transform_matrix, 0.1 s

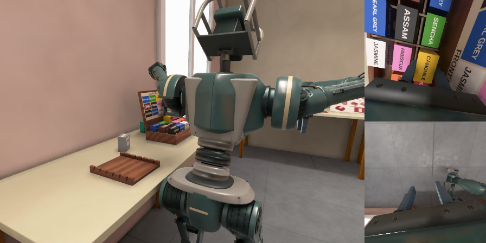R 446 -301 151, 0 -1 -100, -97 -25 0, 51. L 494 511 117, -14 2 -99, -2 100 2, 43. Base. Camera -721 -205 405, 87 44 -22, 45 -89 2
right matrix: 0.247 -0.969 0.004 0.446 -0.969 -0.247 -0.007 -0.301 0.007 -0.003 -1.000 0.151; gripper: 0.051
left matrix: -0.990 -0.022 -0.142 0.494 -0.025 1.000 0.016 0.511 0.141 0.019 -0.990 0.117; gripper: 0.043
base: 0.000 0.000 0.000

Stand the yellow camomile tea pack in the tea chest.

right matrix: 0.247 -0.969 0.004 0.446 -0.969 -0.247 -0.007 -0.301 0.008 -0.003 -1.000 0.151
left matrix: -0.990 -0.022 -0.141 0.495 -0.025 1.000 0.016 0.512 0.140 0.019 -0.990 0.092; gripper: 0.042
